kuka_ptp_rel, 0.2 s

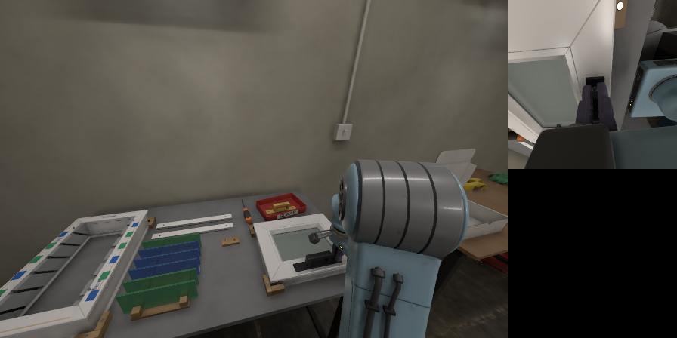R joints 4 10 -31 123 -8 56 28, 372 -195 63, 1 -1 -100, -99 -13 -1, 7. Torso joints 354. Camera 30 165 557, 90 -20 -40, -22 -98 0

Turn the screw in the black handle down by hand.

PTP_REL {A1 -2.79, A2 0.50, A3 -3.51, A4 -0.15, A5 0.89, A6 0.20, A7 21.49}
GRIP(0.3)
